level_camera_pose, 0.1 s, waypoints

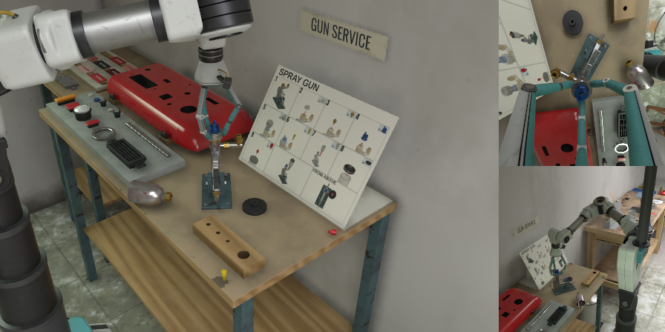R -92 656 1184, 0 100 0, -100 0 -1, 34, tips 0 -24 198, 21 12 199, -20 11 198. Base. Camera 814, 0 54 84, 100 0 0
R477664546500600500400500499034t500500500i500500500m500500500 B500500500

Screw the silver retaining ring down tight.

R477664546501600499419501559021t500524492i469482487m529483488
